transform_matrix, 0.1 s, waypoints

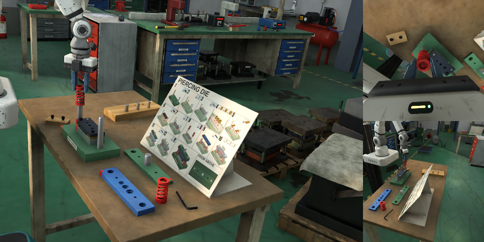R 393 -43 188, 0 1 -100, 78 -63 0, 34. Base. Camera 40 -1428 652, 47 80 -37, 88 -46 11
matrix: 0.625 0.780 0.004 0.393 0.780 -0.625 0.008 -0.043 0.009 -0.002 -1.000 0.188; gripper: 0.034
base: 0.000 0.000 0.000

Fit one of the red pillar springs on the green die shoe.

matrix: 0.632 0.775 0.005 0.393 0.775 -0.632 0.008 -0.043 0.010 -0.001 -1.000 0.148; gripper: 0.001
